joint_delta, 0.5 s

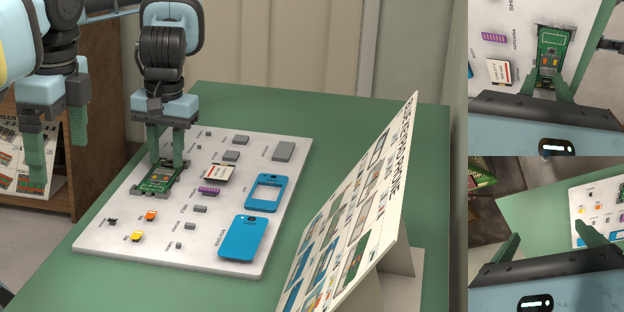R joints 150 48 -89 123 -62 98 -103, 387 -191 1019, 0 0 -100, 0 100 0, 110. L joints 132 45 -101 127 -87 83 -13, 407 167 849, 0 0 -100, -100 8 0, 34. Torso joints 325. Base. Camera 832 -1027 1468, -22 87 -44, 97 25 1

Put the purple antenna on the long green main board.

R501500501499501501500500 L496447513408517509120487 T499
